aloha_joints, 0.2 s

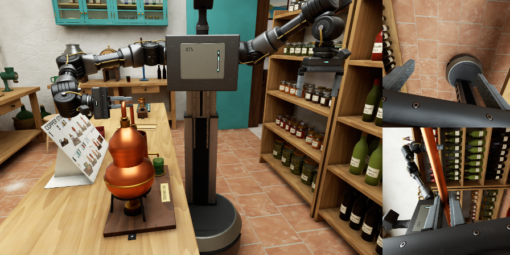R joints 75 64 -94 91 -5 73 -35, 490 -274 356, -18 98 0, 19 3 -98, 13. L joints -43 137 44 104 -72 29 142, 498 389 388, 0 0 -100, 0 -100 0, 110. Torso joints 787. Base. Camera 1314 -31 542, -95 -2 -33, -2 100 -1
[-0.746, 2.390, 0.767, 1.820, -1.258, 0.507, 2.481, 1.00, 1.310, 1.122, -1.644, 1.583, -0.094, 1.278, -0.615, 0.12, 0.787, 0.000, 0.000, 0.000]

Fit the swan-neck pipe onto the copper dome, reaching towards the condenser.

[-0.745, 2.390, 0.767, 1.821, -1.259, 0.507, 2.481, 1.00, 1.306, 1.122, -1.650, 1.583, -0.092, 1.278, -0.624, 0.00, 0.787, 0.000, 0.000, 0.000]
